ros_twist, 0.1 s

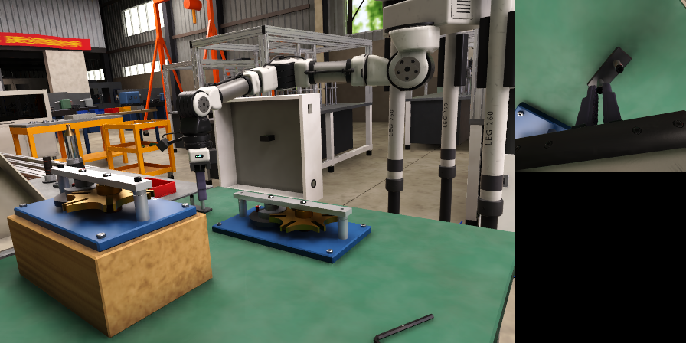R 791 -171 844, 1 0 -100, -28 -96 0, 9. Base. Camera 1079 691 1091, -45 -87 -22, -88 47 -7

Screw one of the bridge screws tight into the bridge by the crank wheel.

twist: {linear: {x: 0.000, y: 0.000, z: 0.090}, angular: {x: 0.00, y: 0.00, z: 0.00}}
gripper: {position: 0.000}
cmd_vel: {linear: {x: 0.000, y: 0.000}, angular: {z: 0.00}}
